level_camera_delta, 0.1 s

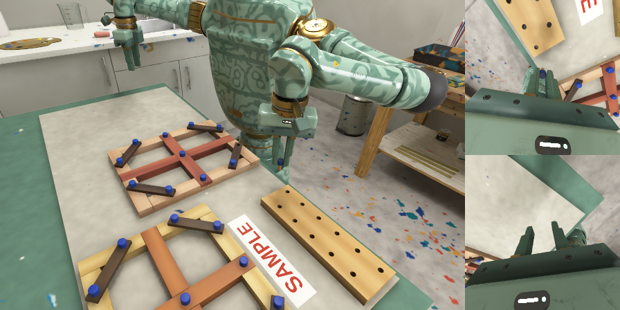R -339 314 940, -1 100 0, 18 0 98, 36. L 111 361 470, 0 100 -1, -99 1 15, 13. Base. Camera 454, 1 60 80, 100 -1 0

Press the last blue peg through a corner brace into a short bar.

R500500500500500500500 L469501546501500500487 B500500500
